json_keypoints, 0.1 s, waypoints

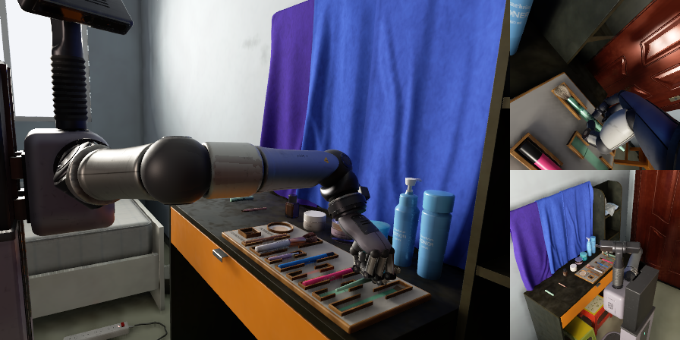R 450 -499 782, 0 1 -100, -1 -100 -1, 0, tips 15 30 90, 16 47 91, 5 37 54, -8 36 48. Base. Camera 6 -849 1061, 51 84 -18, 86 -51 3
{"arm": {"points": [449.6, -499.7, 902.4, 450.0, -488.6, 782.5, 449.8, -508.6, 782.3], "thumb": [15.1, 29.8, 90.2], "index": [15.5, 46.8, 91.2], "middle": [5.4, 37.0, 54.3], "ring": [-8.4, 35.7, 48.4]}, "base": [0.0, 0.0, 0.000]}

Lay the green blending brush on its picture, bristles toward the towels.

{"arm": {"points": [448.9, -511.7, 892.4, 449.6, -502.0, 772.4, 448.2, -521.9, 772.4], "thumb": [15.3, 33.1, 88.5], "index": [16.1, 43.2, 89.4], "ring": [-8.3, 34.2, 49.6]}, "base": [-0.2, -0.3, 0.000]}
